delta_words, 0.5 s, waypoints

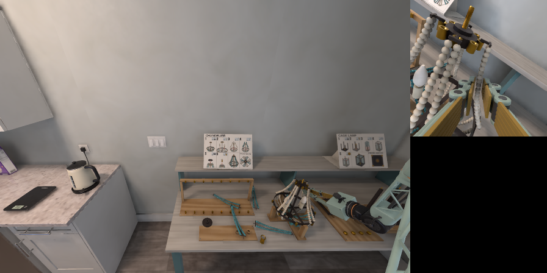R 727 762 715, -25 40 88, 86 -33 39, 17. Base. Camera 1026, 0 42 91, 100 0 0

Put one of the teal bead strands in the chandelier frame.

R right 10 up 15 near 35 tipnear 1 B500500500
